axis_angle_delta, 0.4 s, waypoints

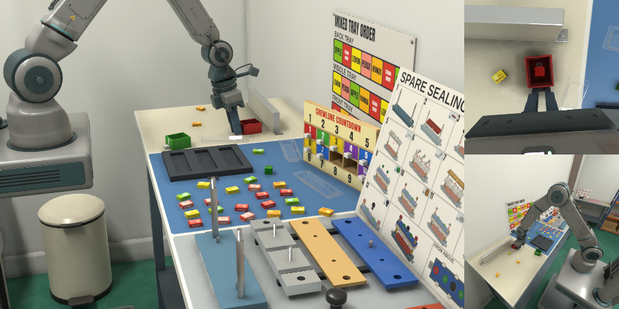R 566 112 15, 21 2 -98, 13 -99 1, 13. Base. Camera 205 -1472 558, 20 91 -36, 97 -22 -3

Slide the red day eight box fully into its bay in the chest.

position: 0.0 -0.5 3.3; gripper: 0.7
base: 0.0 0.0 0.0
